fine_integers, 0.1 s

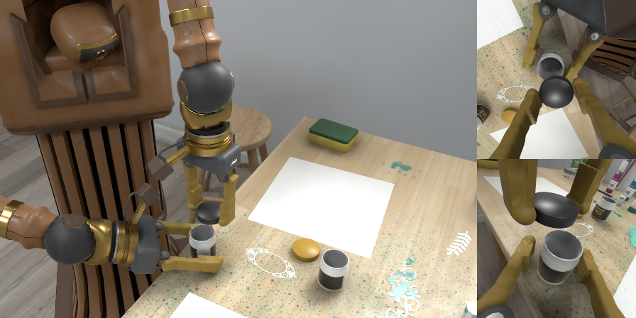R 452 160 769, 0 94 -33, 100 0 0, 59. L 434 173 836, 0 0 -100, -77 -63 0, 45. Camera 981 66 1314, -79 22 -57, 27 96 0
45182,16036,76874,-14537,-14510,-10259,5860,43384,17318,83596,28398,-13434,-19,4543

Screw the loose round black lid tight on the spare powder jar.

45198,16205,76902,-14512,-14549,-10293,1859,43397,17305,83569,28391,-13445,-7,3553
